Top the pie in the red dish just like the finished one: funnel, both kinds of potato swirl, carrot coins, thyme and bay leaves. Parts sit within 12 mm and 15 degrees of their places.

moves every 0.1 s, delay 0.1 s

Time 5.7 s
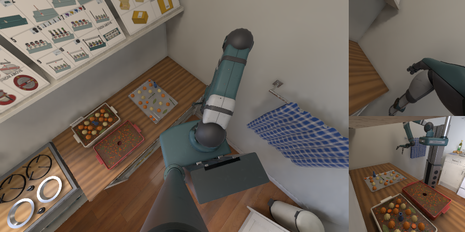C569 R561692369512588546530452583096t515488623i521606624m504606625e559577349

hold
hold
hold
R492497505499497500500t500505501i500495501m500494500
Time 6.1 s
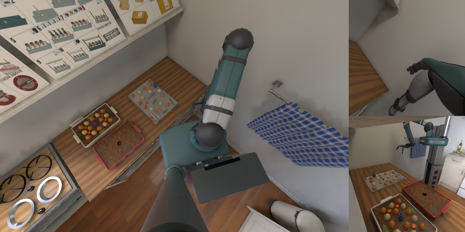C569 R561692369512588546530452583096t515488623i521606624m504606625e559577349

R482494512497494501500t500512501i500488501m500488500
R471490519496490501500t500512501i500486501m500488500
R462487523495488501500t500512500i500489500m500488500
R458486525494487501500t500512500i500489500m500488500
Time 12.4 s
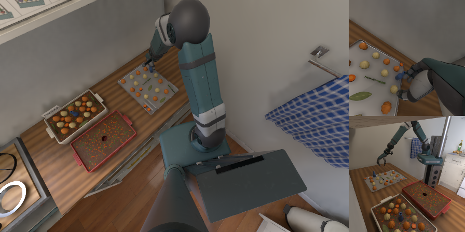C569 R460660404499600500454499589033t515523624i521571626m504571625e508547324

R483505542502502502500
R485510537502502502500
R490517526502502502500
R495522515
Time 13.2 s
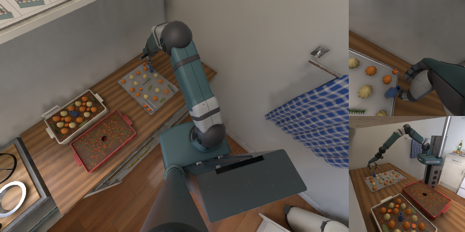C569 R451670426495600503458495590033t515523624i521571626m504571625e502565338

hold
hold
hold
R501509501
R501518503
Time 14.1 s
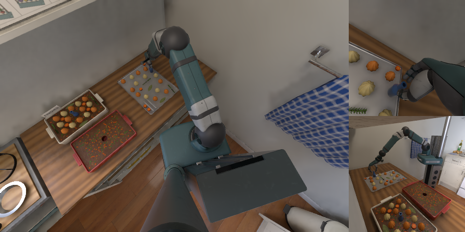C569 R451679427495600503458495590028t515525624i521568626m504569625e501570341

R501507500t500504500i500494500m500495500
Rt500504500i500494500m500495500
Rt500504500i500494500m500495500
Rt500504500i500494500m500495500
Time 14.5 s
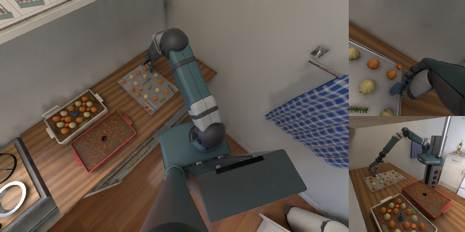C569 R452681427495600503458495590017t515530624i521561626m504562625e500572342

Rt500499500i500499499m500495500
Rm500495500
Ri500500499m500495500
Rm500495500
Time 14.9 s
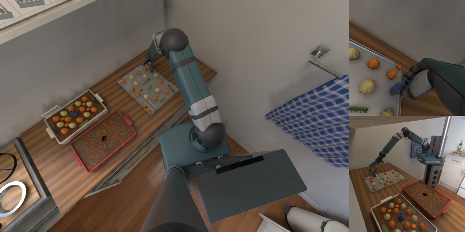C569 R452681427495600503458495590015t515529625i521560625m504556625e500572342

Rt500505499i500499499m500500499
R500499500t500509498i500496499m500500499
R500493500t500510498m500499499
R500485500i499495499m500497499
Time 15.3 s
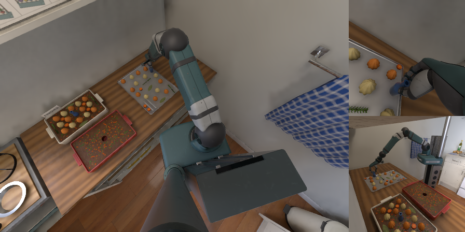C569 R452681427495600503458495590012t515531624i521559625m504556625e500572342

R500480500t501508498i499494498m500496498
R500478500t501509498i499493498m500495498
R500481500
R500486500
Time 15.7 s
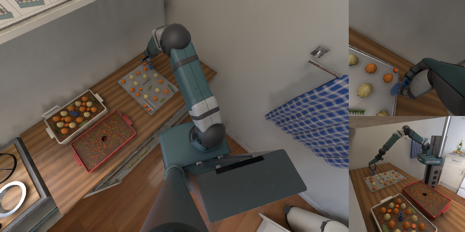C569 R452673427495600503458495590011t515531624i521559625m504555625e502568340

R500492500
hold
R500500500
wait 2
R500489500
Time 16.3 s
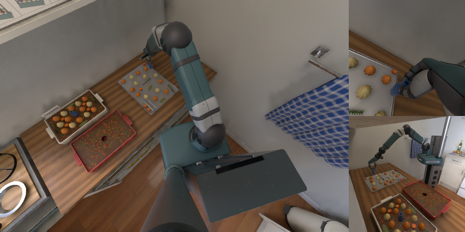C569 R451670427495600503458495590011t515531624i521559625m504555625e502566338

R498478497
R492474483500498500500
R486477468500496500500
R481486458500494500500
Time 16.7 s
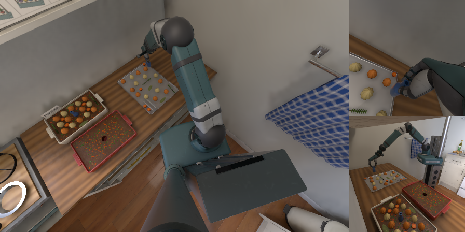C569 R449662422495600503456495589011t515531624i521559625m504555625e503561335

R478494453499493500500t500512497i500493498m501496498
R478499451499492500500t500513496i500492497
R477500450499492500500m501495498
R477500450500491500500t500511497i499493498m500495498
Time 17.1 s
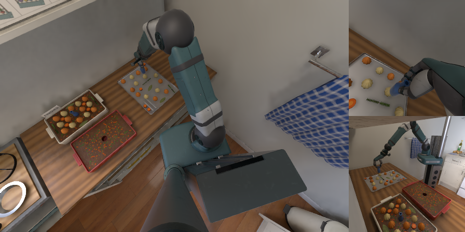C569 R441659402494600503446495584011t515531624i521558625m504556625e501552325

R476500450500491500500t501512497i499493498
R476500450499491500500t501513496i499492497
R477500450499491500500
R477500449499490500500
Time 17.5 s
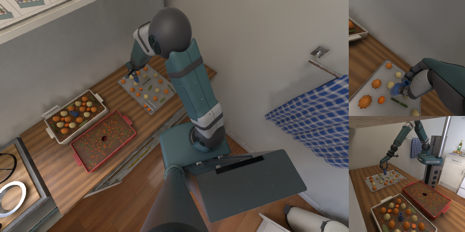C569 R431659381494600502436495576011t515531624i521558625m504555626e498546316

R476500449499490500500
R476499449500490500500
R476500449500489500500
R476500449500489500500
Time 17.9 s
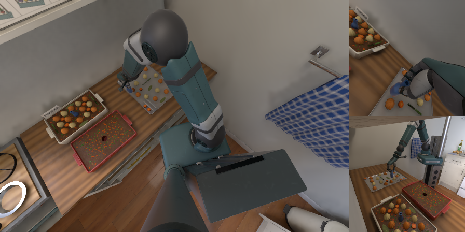C569 R422659360494600501425495566011t515531624i521558625m504555626e496543307

R476500449499489500500
R477499449499489500500
R477499449499489500500
R476499448499489500500
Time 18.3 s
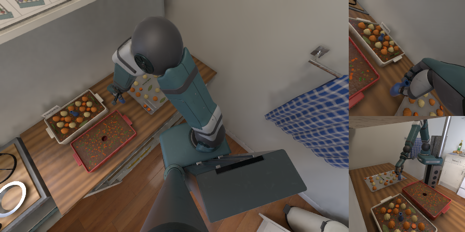C569 R413659339494600500415495552011t515531624i521558625m504555626e493542300

R476500448500489500500
R476500448500489501500
R477499449500489501500
R477499448499489500500
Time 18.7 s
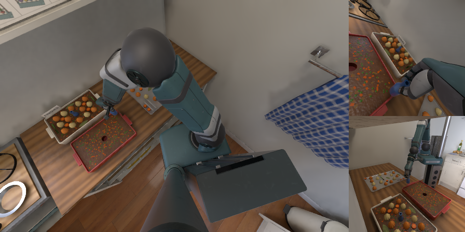C569 R403659318494600499407495538011t515531624i521558625m504555626e489542292

R477500448499489500500
R478500449500489500500
R479500451500490500500
R481499456499492500500
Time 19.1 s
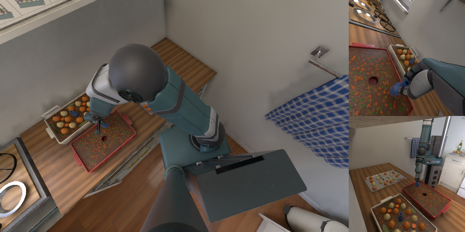C569 R394659297495600498403495522011t515531624i521558625m504555626e485543285

R484500463499493501500
R488500472500495501500t501511497i500493497
R492499481500496500500t501509498i500494498
R496499490m501496498
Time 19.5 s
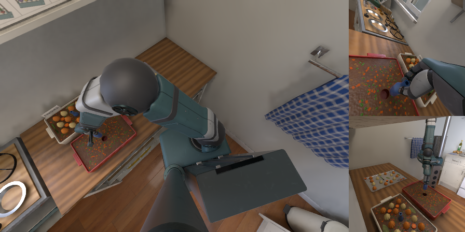C569 R387659283495600497401495513011t515531624i521558625m504555626e481545280

hold
hold
R501500499
hold
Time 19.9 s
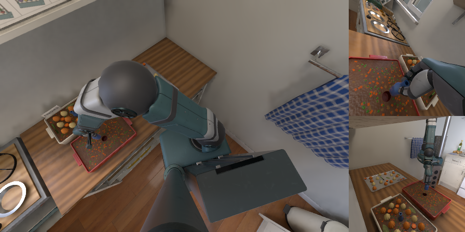C569 R387659281495600497401495512011t515530625i521558625m504555625e481546279

hold
hold
R501509501
R502519502
R502526502
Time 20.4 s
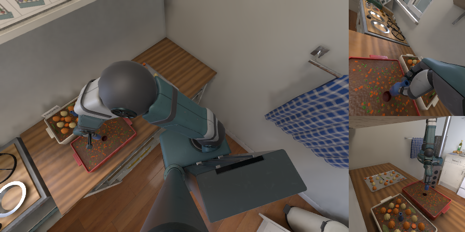C569 R387660281495600497401495512011t515530625i521558625m504555625e480546279

R502527501
R502523501
R501519500
R500516500
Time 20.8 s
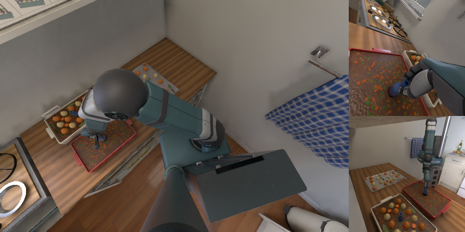C569 R388671282495600497401495512011t515530625i521558625m504555625e475552279

R500515500
R501514500
R501512499
R500507499
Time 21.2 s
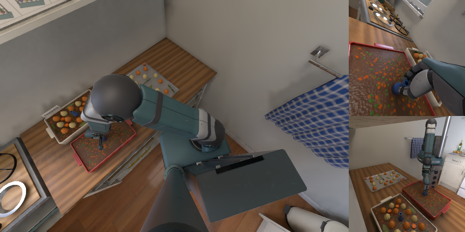C569 R388678282495600497401495512011t515530625i521558625m504555625e471555280

R500502500
R501500500
hold
hold
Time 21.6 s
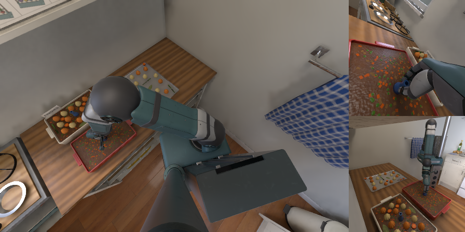C569 R388680282495600497401495512011t515531625i521558625m504556625e470557280

hold
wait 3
R501500499t501505499i500497499m500498499
Rt500499500i500499500m500499500
Rt500498500i500502500m500502500
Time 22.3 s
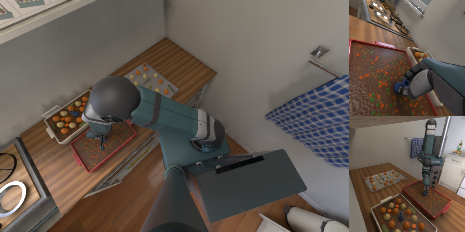C569 R388680282495600497401495512012t515530625i522558625m504556625e470557280

Rt500496500i500504500m500504500
Rt500491500i500511500m500515500
Rt500494500i500511500m500514499
Rt500498499i499506500m500509499
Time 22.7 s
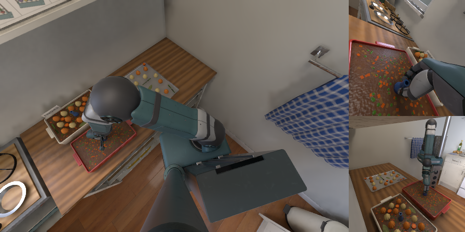C569 R388680281495600497401495512022t515526625i522564625m504562626e470557280

Rm500502500
Rt500501500
hold
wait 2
R500489501
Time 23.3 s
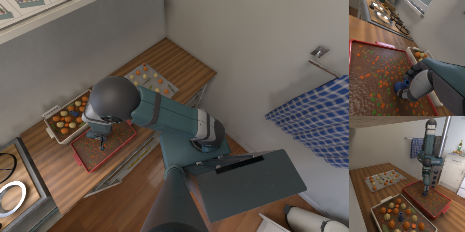C569 R388680281495600497401495512031t515523625i521570625m504570625e470557280

R502478504500501500500i500501500
R509473517500504500500
R516477531500507500500t500499500i500502500m500501500
R520486542500509500500
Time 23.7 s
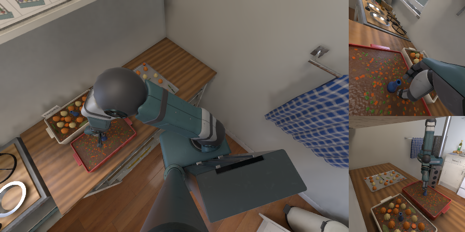C569 R390671286495600497401495516032t515523625i521570625m504570625e474552281

R523495547500510499500t500498500i500502500m500502500
R524499550500510499500
R525500550501510499500t500498500i500502500m500502500
R525500551501510499500
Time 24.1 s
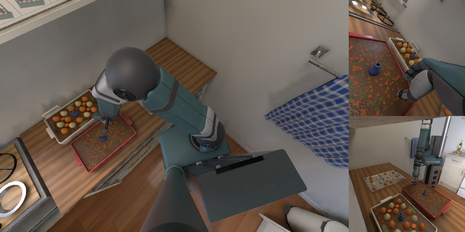C569 R400669306495600498405496530036t515522625i521573625m504572625e481547288

R525500551500511499500t500498500i500502500m500502500
R525500551500511499500
R525500552500511499500t500497500m500502500
R525500551500511499500i500501500
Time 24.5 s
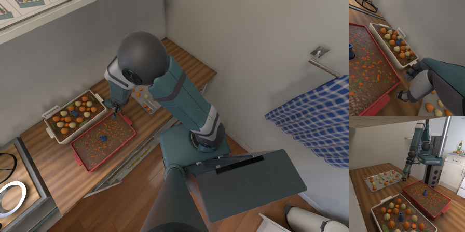C569 R410669327496600499411497545040t515520625i521575625m504574625e485545296

R525500551500511499500i500502500m500502500
R526500552500511499500
R526501551500511499500t501498500i500502500m500502500
R525502551501510499500
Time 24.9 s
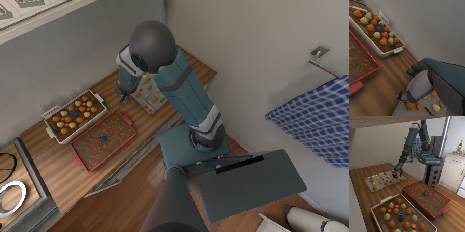C569 R420669348497600499420498559043t515518625i521576625m504576625e490546304

R524505548501510499500
R520513538500508500500t500499500
R514521526500505500500
R507521514
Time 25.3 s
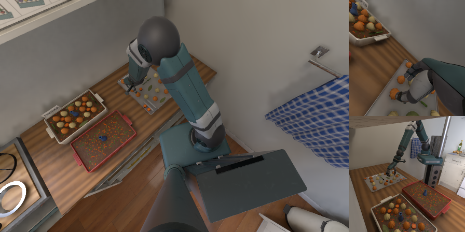C569 R429673365497600499428499569046t515516625i521577625m504577625e492549313

R503517506501501500500
R502509501
R501503500
hold
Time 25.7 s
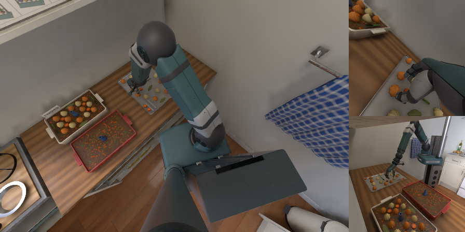C569 R430679368497600500429498570046t515516625i521577625m504577625e490553317

hold
hold
R501508500
R501516500
R500521500
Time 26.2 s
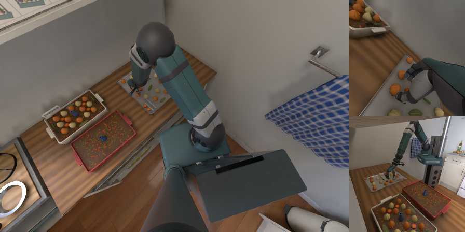C569 R430682368498600500429499570046t515516625i521577625m504577625e489554318

R500522500
R500519500500500500500
R500515500t500506500i500495500m500495500
R500512499
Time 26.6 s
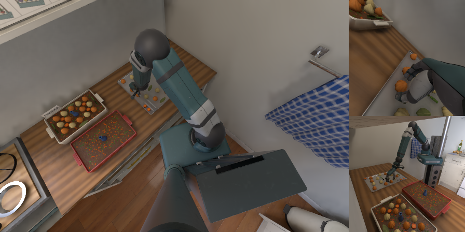C569 R430690368498600500429499570046t515516625i521577625m504577625e486560321

R500509499i500495500m500495500
R500505500t500505500i500495500m500495500
Rt500504500i500495500m500495500
R501501500t500505500i500495500m500495500
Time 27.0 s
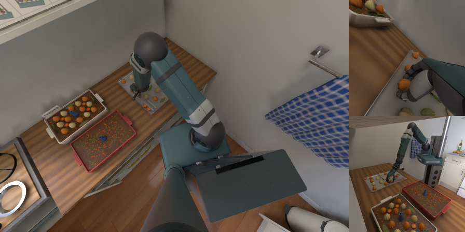C569 R430693368498600500429499570033t515522625i521570625m504570625e484563323

Rt500501500i500498500m500497500
Rt500507498i500497499m500498499
R500500500t500513497i500494498m500497498
R500494500t501518496i500491498m500495498
R500486500t501516496i500491498
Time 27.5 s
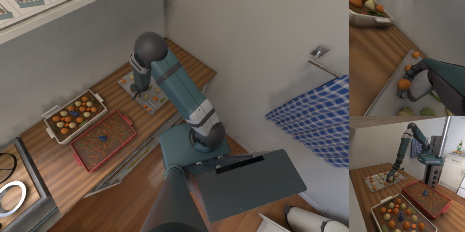C569 R430693367498600499429499570029t515524624i521568625m504569625e484563323

R500480500t501516496i499490498m500494498
R500478500
R500481500t501513497i499491498
R500485500t501510498i500493498m501495499
